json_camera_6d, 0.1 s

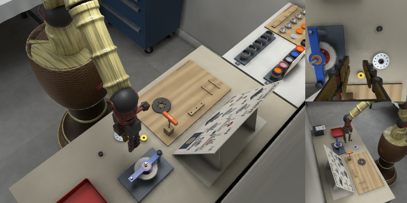R -87 152 1007, -1 57 82, -70 -60 40, 33. Base. Camera 1039, 1 -56 -83
{"arm": {"position": [-0.087, 0.152, 1.007], "rotation": [-0.715, 0.570, -0.403, -0.699, -0.595, 0.397], "gripper": 0.033}, "base": [0.000, 0.000, 0.000]}

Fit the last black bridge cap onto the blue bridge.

{"arm": {"position": [-0.143, 0.161, 1.019], "rotation": [-0.715, 0.568, -0.406, -0.698, -0.598, 0.394], "gripper": 0.033}, "base": [0.000, 0.000, 0.000]}
